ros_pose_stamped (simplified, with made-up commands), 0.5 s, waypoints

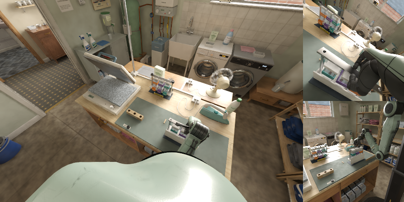R 502 -1 236, -5 6 -100, 100 3 -4, 9, tips 23 36 129, 24 76 130, 8 53 76, -13 42 77. Base. Camera 95 41 944, 54 33 -78, 53 -85 0
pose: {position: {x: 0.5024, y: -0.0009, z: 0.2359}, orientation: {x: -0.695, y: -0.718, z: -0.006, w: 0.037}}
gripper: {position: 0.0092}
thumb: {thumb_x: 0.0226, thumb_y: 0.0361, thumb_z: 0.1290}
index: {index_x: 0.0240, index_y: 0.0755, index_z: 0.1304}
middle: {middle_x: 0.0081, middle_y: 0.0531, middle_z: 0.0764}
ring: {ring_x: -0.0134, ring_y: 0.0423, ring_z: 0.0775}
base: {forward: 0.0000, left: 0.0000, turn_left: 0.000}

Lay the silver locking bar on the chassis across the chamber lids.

pose: {position: {x: 0.5019, y: -0.0022, z: 0.2254}, orientation: {x: -0.695, y: -0.718, z: -0.005, w: 0.037}}
gripper: {position: 0.0000}
thumb: {thumb_x: 0.0244, thumb_y: 0.0566, thumb_z: 0.1188}
index: {index_x: 0.0268, index_y: 0.0569, index_z: 0.1203}
middle: {middle_x: 0.0081, middle_y: 0.0532, middle_z: 0.0763}
ring: {ring_x: -0.0134, ring_y: 0.0422, ring_z: 0.0775}
